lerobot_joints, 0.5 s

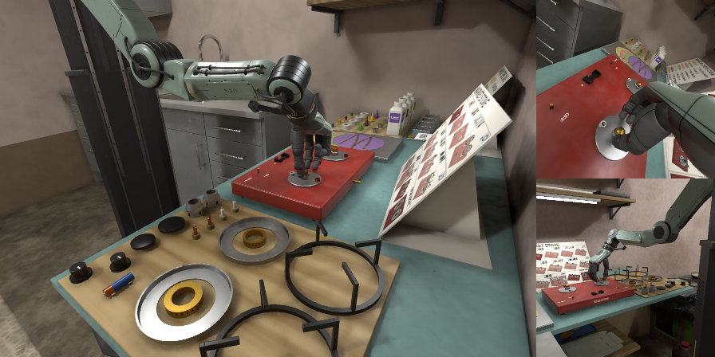R joints -48 32 59 37 -87 -84, 379 519 85, 0 0 -100, -67 75 0, 34, tips 22 28 149, 31 81 150, 8 81 150, -14 48 80. Torso joints 755. Base. Camera 1005 259 373, -88 21 -43, 26 97 -4
{"j1.pos": -48.2, "j2.pos": 32.3, "j3.pos": 58.7, "j4.pos": 36.7, "j5.pos": -86.9, "j6.pos": -84.3, "grip.pos": 30, "thumb_x.pos": 21.9, "thumb_y.pos": 27.5, "thumb_z.pos": 149.4, "index_x.pos": 30.8, "index_y.pos": 81.0, "index_z.pos": 150.1, "middle_x.pos": 8.2, "middle_y.pos": 81.0, "middle_z.pos": 150.1, "ring_x.pos": -13.7, "ring_y.pos": 48.2, "ring_z.pos": 79.6, "t1.pos": 755.0, "forward.pos": 0.0, "left.pos": 0.0, "turn_left.pos": 0.0}

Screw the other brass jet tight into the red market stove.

{"j1.pos": -46.9, "j2.pos": 33.9, "j3.pos": 55.8, "j4.pos": 37.0, "j5.pos": -89.4, "j6.pos": -89.8, "grip.pos": 16, "thumb_x.pos": 19.5, "thumb_y.pos": 43.4, "thumb_z.pos": 146.0, "index_x.pos": 30.7, "index_y.pos": 81.0, "index_z.pos": 150.1, "middle_x.pos": 8.2, "middle_y.pos": 81.0, "middle_z.pos": 150.1, "ring_x.pos": -13.7, "ring_y.pos": 48.2, "ring_z.pos": 79.8, "t1.pos": 755.1, "forward.pos": -0.1, "left.pos": 0.0, "turn_left.pos": 0.0}
